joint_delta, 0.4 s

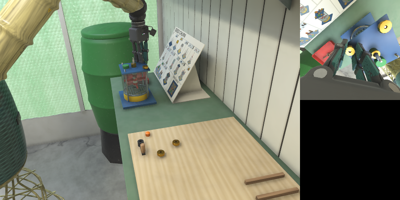R joints 136 -2 48 80 -32 -68 112, 752 173 192, 0 1 -100, -87 -50 -1, 22. Torso joints 525. Base. Camera 446 -900 555, 26 84 -47, 94 -33 -6

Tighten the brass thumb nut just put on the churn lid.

R529471450500564522711510 B500500500
